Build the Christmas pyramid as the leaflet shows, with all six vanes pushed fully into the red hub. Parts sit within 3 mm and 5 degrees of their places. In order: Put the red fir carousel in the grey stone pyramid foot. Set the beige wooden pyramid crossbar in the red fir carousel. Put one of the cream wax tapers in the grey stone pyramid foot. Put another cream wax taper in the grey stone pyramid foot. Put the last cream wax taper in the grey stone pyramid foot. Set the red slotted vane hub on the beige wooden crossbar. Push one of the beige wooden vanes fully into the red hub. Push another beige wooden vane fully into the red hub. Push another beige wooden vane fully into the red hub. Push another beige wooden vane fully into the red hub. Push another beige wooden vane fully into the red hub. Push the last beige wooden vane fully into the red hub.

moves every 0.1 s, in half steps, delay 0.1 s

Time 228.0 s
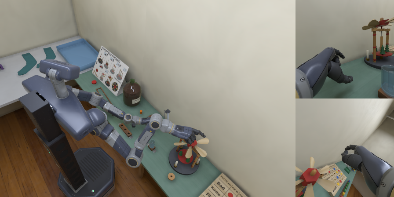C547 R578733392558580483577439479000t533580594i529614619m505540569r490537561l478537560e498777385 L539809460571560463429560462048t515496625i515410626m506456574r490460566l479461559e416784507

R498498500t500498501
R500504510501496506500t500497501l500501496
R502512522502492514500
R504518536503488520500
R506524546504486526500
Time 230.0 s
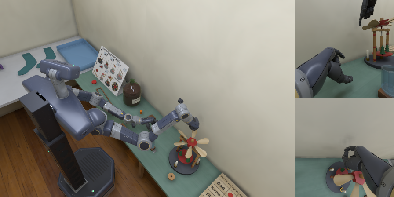C547 R583759432488599508598510518000t533578594i529610622m505540564r490537559l478538554e512759403 L539809460571560463429560462048t515496625i515410626m506456574r490460566l479461559e416784507

hold
hold
R496508499
R496520499
R498526498
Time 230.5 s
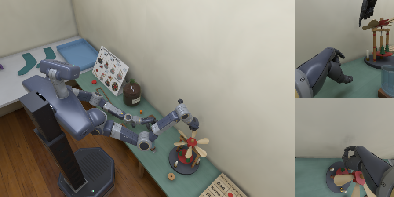C547 R583761432488599508598510517000t533578594i529610622m505540564r490537559l478538554e512761403 L539809460571560463429560462048t515496625i515410626m506456574r490460566l479461559e416784507

R498524500
R498520498
R495516497
R495506493
R494500491
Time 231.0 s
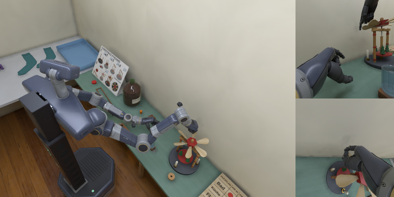C547 R583766431489599508598510517000t533578594i529610622m505540564r490537559l478538554e510765402 L539809460571560463429560462048t515496625i515410626m506456574r490460566l479461559e416784507

R492498491
R493498493
R495498493
hold
R499496506
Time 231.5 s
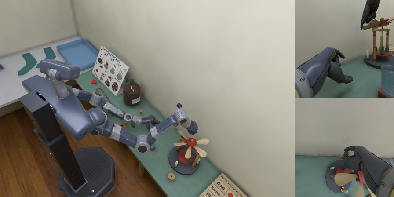C547 R582766429488599508598510518000t533578594i530610621m505540564r490537559l478538554e510766401 L539809460571560463429560462048t515496625i515410626m506456574r490460566l479461559e416784507

R503494516
R502478514
R499460508
R496456503
R496464501
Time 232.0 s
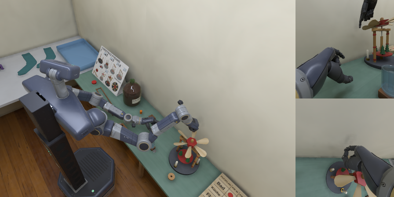C547 R583760432488599508598510517000t533578594i529610621m505540564r490537559l478538554e512760404 L539809460571560463429560462048t515496625i515410626m506456574r490460566l479461559e416784507

R498478500
hold
hold
R496498499
R495494497
R496480489e504480489
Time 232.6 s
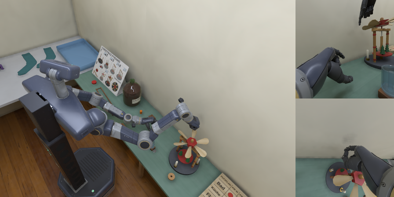C547 R583757432488599508598510517000t533578594i529610621m505540564r490537559l478538554e513758404 L539809460571560463429560462048t515496625i515410626m506456574r490460566l479461559e416784507

R498460478
R499434462
R502416451
R501408449
R500414453
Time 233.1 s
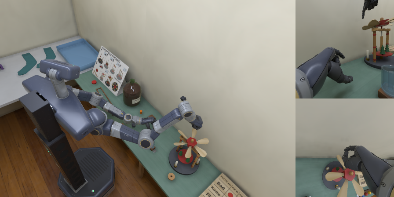C547 R584742423488599508598510518000t533578594i529610621m505540564r490537559l478538554e514742400 L539809460571560463429560463048t515496625i515410626m506456574r490460566l479461559e416784507

R498436466
R499462480
R498482490
hold
hold
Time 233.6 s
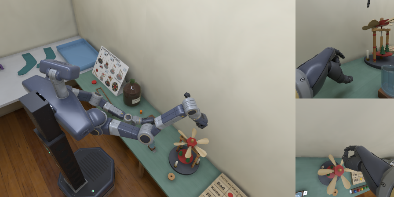C547 R585730416488599508598510518000t533578594i529610621m505540564r490537559l478538554e514732399 L539809460571560463429560462048t515496625i515410626m506456574r490460566l479461559e416784507

hold
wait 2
Rt499494508i498499500m500499504
Rt497473524i496498502m500501523r500496511l501497505
Rt490436532i494497502m499526552r499507543l501498527
Rt487425522i494496502m499559555r497541561l498520550
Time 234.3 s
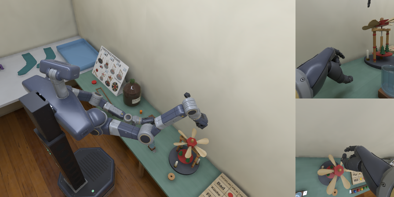C547 R585730416488599508598510517008t530552618i525609623m505541590r489533574l479534562e514733399 L539809460571560463429560462048t515496625i515410626m506456574r490460566l479461559e416784507

Rt485436506m499557536r499570548l493560545
Rt490464496m500538510r499562520l492563523
Rm500519499r498534501l497546498
Rm500511499r499512498l500516494
Rl500509496
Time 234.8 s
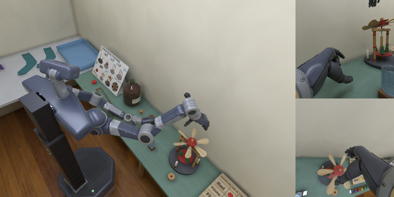C547 R585730416488599508598510518096t515488623i521606624m504604625r488605622l472600605e514733399 L539809460571560463429560462048t515496625i515410626m506456574r490460566l479461559e416784507

hold
hold
Rl500501500
hold
hold
hold
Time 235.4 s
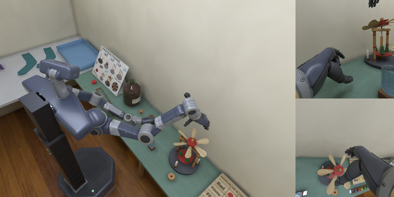C547 R585730416488599508598510517096t515488623i521606624m504606625r488607622l472603603e514732399 L539809460571560463429560462048t515496625i515410626m506456574r490460566l479461559e416784507

hold
hold
hold
hold
hold
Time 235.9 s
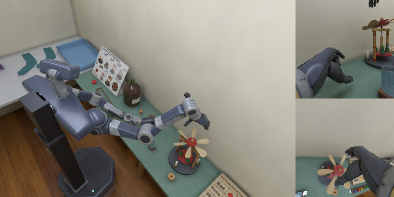C547 R585730416488599508598510517096t515488623i521606624m504606625r488607622l472603603e514733399 L539809460571560463429560462048t515496625i515410626m506456574r490460566l479461559e416784507

hold
hold
hold
hold
hold
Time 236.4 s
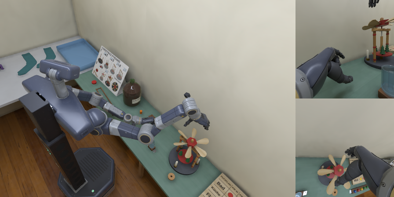C547 R585730416488599508598510517096t515488623i521606624m504606625r488607622l472603603e514733399 L539809460571560463429560462048t515496625i515410626m506456574r490460566l479461559e416784507

done
